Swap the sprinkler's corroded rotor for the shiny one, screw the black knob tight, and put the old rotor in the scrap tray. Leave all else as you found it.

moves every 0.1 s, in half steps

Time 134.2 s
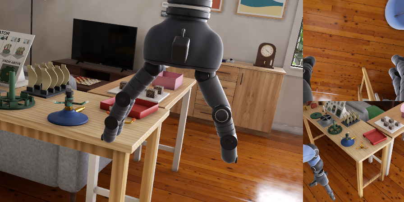C516 R515547357500600500402500521152t500408677i515590678m485590678e503406264

R498496498
B501499502
B502495508
B504491516
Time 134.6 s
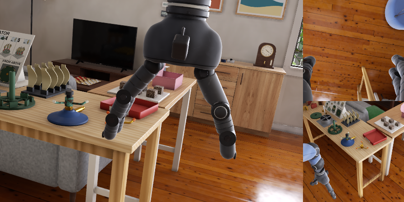C516 R515546361500600500402500519152t500408677i515590678m485590678e504406266

B507487524
B510482531
B512478537
B514474545
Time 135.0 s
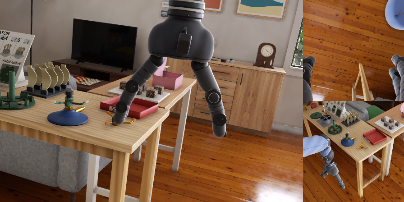C516 R517547384500600500400500509152t500408677i515590678m485590678e514406286

B516472550
B518468556
B520466561
B521465564
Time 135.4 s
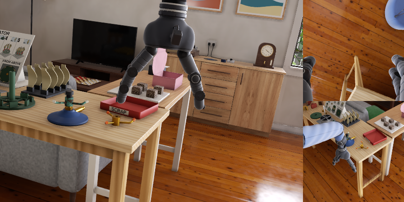C516 R514547418500600500400500494152t500408677i515590678m485590678e527406325

B522462568
B523461569
B523461569
B523461569
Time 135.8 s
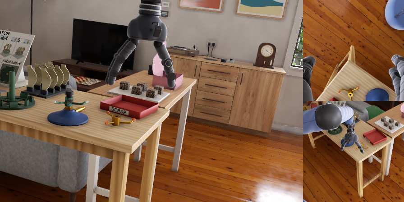C516 R499547470500600500405500470152t500408677i515590678m485590678e534406376

B523461570
B522463567
B521464565
B520466561
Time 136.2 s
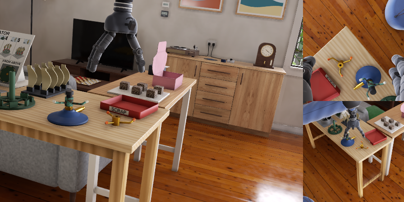C516 R477547510500600499413500451152t500408677i515590678m485590678e530406426

B518468556
B516470552
B514475545
B513478540
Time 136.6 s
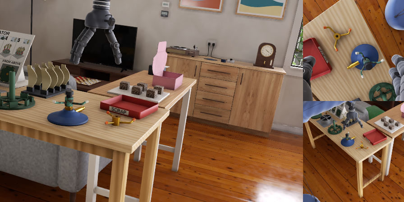C516 R455547537500600500421500439152t500408677i515590678m485590678e520405463

B510482532
B507486524
B505490517
B503495509
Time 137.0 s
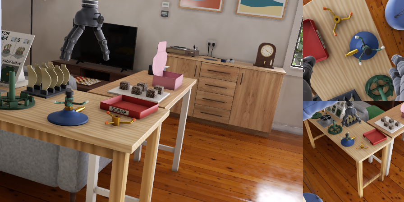C516 R445547547501600500425500434152t500408677i515590678m485590678e513405481

hold
hold
hold
hold
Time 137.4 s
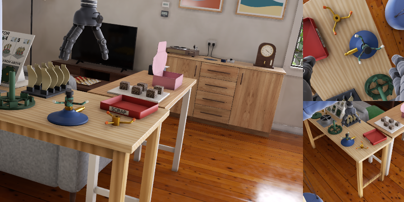C516 R444546547500600500426500433152t500408677i515590678m485590678e512405482

hold
R493506493500524500500t500508500i500492500m500492500
R485514484500548500500t500512500i500488500m500488500
R483516482500556500500t500511500i500489500m500489500
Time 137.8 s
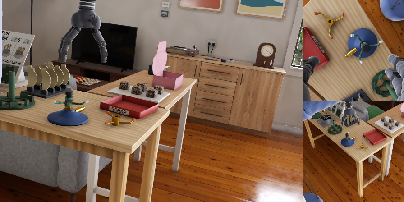C516 R442549546500600500412500453139t500418677i515580679m485580679e513408483

R485514484500558500500t500509499i500490499m500490499
R486514486500558500500t500506499i500489499m500489499
R486514488500558500500t500506500i500489500m500489500
R486514486500558500500t500506500i500488500m500488500
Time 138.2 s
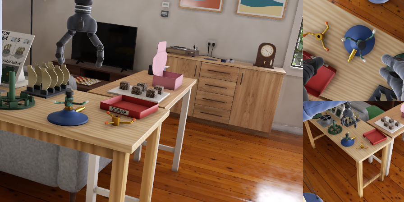C516 R440552544500600500400500491120t500426677i515568678m485568678e514414485

R488514486500558500500t500508500i500488500m500488500
R490514487500558500500t500508500i500488500m500488500
R488514488500558500500t500508500i500488500m500488500
R488514488500558500500t500509500i500488500m500488500
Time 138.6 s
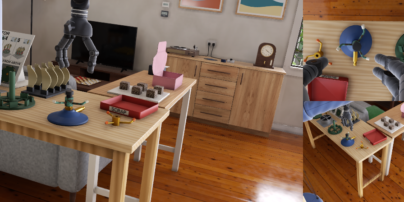C516 R436557541500600500409500541092t500437677i515551678m485551678e515419486

R490514489500558500500t500509500i500488500m500488500
R490516489500558500500t500510500i500488500m500488500
R490516489500558500500t500510500i500488500m500488500
R493516491500558500500t500511500i500495500m500495500
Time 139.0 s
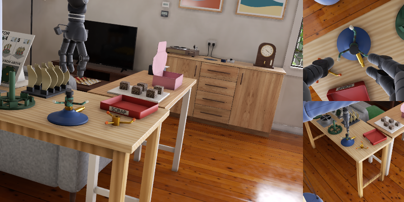C516 R435561540500600500436500577065t500449677i515537678m485537678e516424488

R493516491500558500500t500512500i500495500m500495500
R493518491500558500500t500512500i500496500m500496500
R495520491500558500500t500507500i500499500m500499500
R495522495500558500500t500507499i500492499m500492499
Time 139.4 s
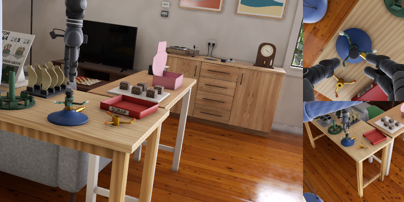C516 R433566538500600500476500597050t500462677i515534678m485534678e516429490

R495522495502558500500t500503500i500499500m500499500
R497524494500554500500t500507499i500495499m500495499
R499522496500548500500t500502500i500502500m500502500
R500510498502528500500
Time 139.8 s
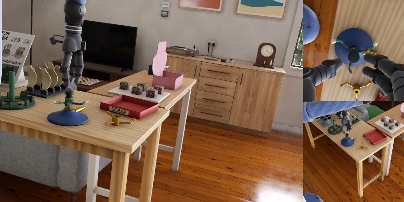C516 R433572538500600500514500599041t500467676i515531678m485531678e516433491

hold
R499498496500500500500
hold
hold
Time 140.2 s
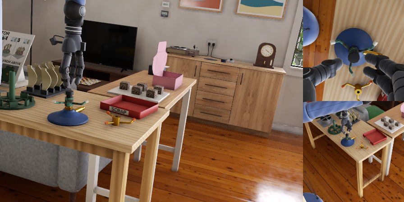C516 R433572538500600500515500599043t500466676i515532678m485532678e516434491

R499508496
R499520494500500498500
R497530494
R499534496500500500500t500503500i500497500m500497500
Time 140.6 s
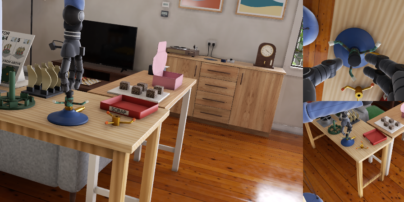C516 R433577538500600500516500599043t500466676i515532678m485532678e515437493

R501530496t500511500i500489500m500489500
R499520496t500511500i500489500m500489500
R500508498t500511500i500489500m500489500
Rt500507500i500493500m500493500
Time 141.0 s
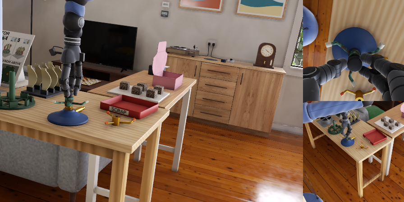C516 R433582538500600499515501599023t500477677i515522678m485522678e515440494

Rt500505498i500496499m500497499
Rt500515493i500489495m500490495
R500498498500498500500t500524488i500482492m500482492
R500496498500484500500i500482492
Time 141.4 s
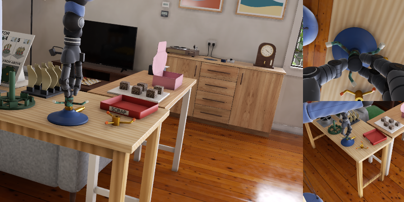C516 R433582538500600499513501599019t500479676i515521677m485520677e515440494

R500496498500468500500t500525489i500480493m500481493
R500496498500450500500
R502496498500432500500
R502496498500418500500i500480492
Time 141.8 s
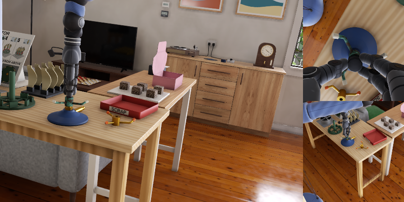C516 R433582538500600499471501596019t500479676i515521678m485520677e514440494

R502496498500410500500
R502496498500406502500
R500496500500406502500
R500496498500404500500t500522490i500482493m500483494
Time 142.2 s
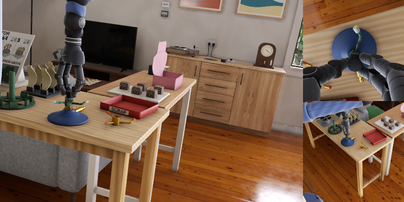C516 R434582538500600499415500552019t500479676i515521677m485520677e514438494

R500496498500406500500t500520492i500484495m500485495
R500496498500408500500t500519492i500485494m500486495
R500496498500406500500t500518493i500486495m500487496
R500496498500406500500t500517494m500488496
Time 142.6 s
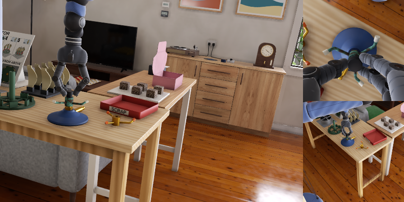C516 R434582539500600499400500491019t500479676i515521678m485520677e513437495

R498496498500406500500t500516494i500487496
R498496498500406500500
R498496498500406502500t500515494i500488496m500489496
R497496496500406502500
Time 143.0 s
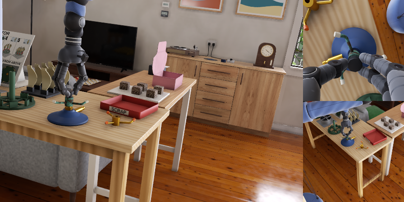C516 R433582539500600499439499421020t500479676i515521678m485521678e513437495

R497496496502406500500t500514495i500489496m500490497
R497496496502408500500
R499496496500406500500
R499496496500406500500t500514495
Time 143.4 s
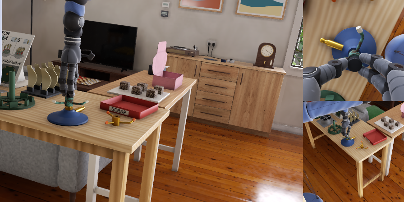C516 R433582539500600500506500400020t500478676i515521678m485520678e512436496

R499496496500406500500t500513495
R499496496500406500500
R499496496500408500500
R499496496500408500500
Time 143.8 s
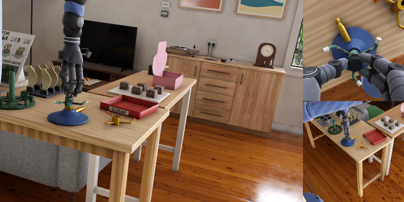C516 R432581539501600500571499429020t500478676i515521678m485520678e511435496

R499496496500406502500
R499496496500404502500
R501496496500408500500
R501496496500406500500
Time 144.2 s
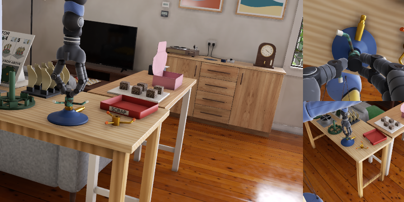C516 R432581538500600499599500486020t500478676i515521678m485520678e510433497

R501496496500406500500
R501496496500406500500e496498503
R501496496500406500500t500508497i500494498m500495498
R501496496500408502500t500501500i500499500m500499500
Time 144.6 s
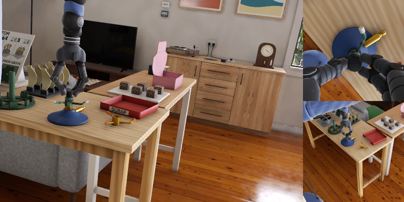C516 R432581538501600499578500562021t500478676i515521678m485521678e509431497

R501496496500414502500t500499500i500501500m500501500
R501496496500450500500t500498500i500503500m500503500
R499498496500484500500t500497500i500504500m500504500
Rt500494500i500506500m500507500
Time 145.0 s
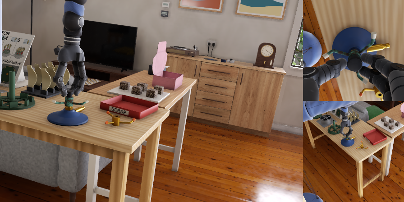C516 R433581538500600499555501584028t500474677i515525678m485524678e508429498

R500496498
Ri500503500
hold
R497496496
R497494496
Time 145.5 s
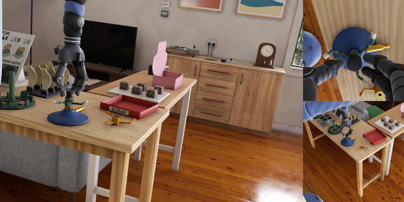C516 R432581538500600499555501584036t500470677i515529678m485529678e508429498

hold
hold
R499496496
hold
R500496498502518500500
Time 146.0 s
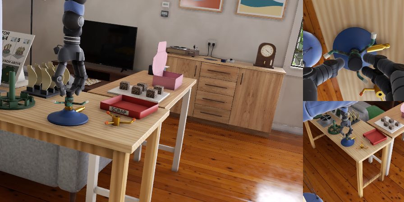C516 R432581538500600499557500582036t500470677i515529678m485529678e508429498

R500498498502556500500
R500498498500584500500
R500498498500594500500
R498498500502594500500
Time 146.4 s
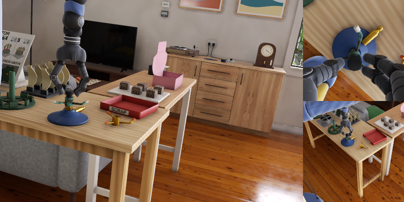C516 R432581538500600500591500542037t500470677i515529678m485529678e510430497

R498498500500594500500
R500498500500592500500
R500496500500594500500
R502498498500594500500
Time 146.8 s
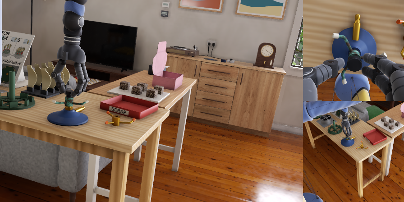C516 R432581539500600500592500462037t500470677i515529678m485529678e511432496

R502498500500594500500
R500496500500594500500
R502496498500594500500
R502498498500592500500
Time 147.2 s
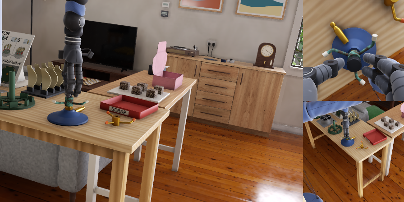C516 R433581539500600500544500410037t500470677i515529678m485529678e512434496

R500496498500592500500
R500498498500594498500
R502498498500594500500
R502496498500594500500
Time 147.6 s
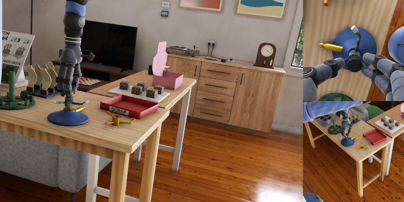C516 R433581539500600500473500404037t500470677i515529678m485529678e512435495

R503494495500594500500
R501496496500594500500
R501496496500594500500
R501498496500592500500
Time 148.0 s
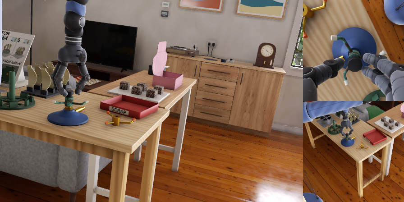C516 R434581539500600500416500446037t500470677i515529678m485529678e513436495

R499498496500594500500
R499498496500594500500
R499496496500592500500
R499496496500592500500
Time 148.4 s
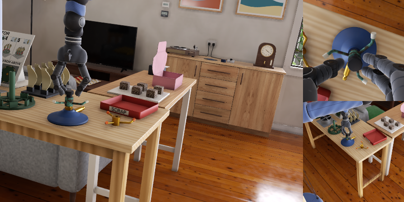C516 R434581538500600500401500515037t500470677i515529678m485529678e514437494

R499496494500596500500
R499498494500594500500
R497498496500594500500
R497496496500594500500
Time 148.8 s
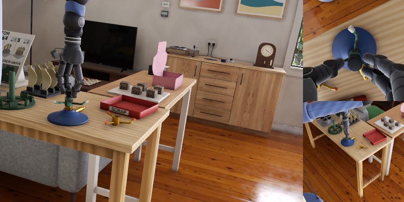C516 R433581538501600500437500577037t500470677i515529678m485529678e514438494

R497496496500592502500
R497498496500592502500t500505500i500495500m500495500
R499498496500594500500
R497496496500582500500t500505500i500495500m500495500
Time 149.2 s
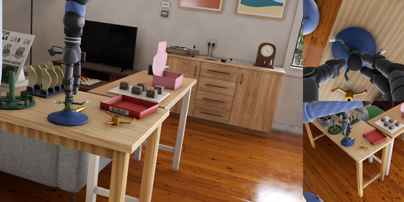C516 R433581538500600500503500600028t500474677i515525678m485525678e514439494

R498496498500546500500t500505500i500495500m500495500
Rt500504500i500495500m500495500
Rt500504499i500497499m500498499
Rt500508497i500495498m500496498
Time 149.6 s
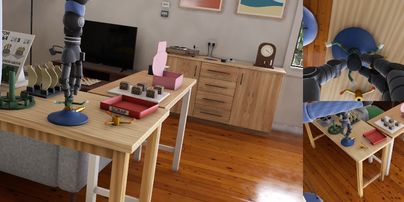C516 R433581538500600500515500599023t500476677i515522678m485521678e515439494

R499498496500488500500t500512495i500492497m500493497
R500496498500452500500
R502496498500420500500t500511496i500491497m500493498
R502496498500410500500
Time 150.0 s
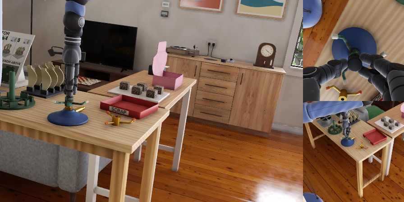C516 R433581538500600500473500596021t500478676i515522678m485521677e514439494

R502496498500408500500
R502496498500408500500
R502496498502406500500
R502496498502408500500
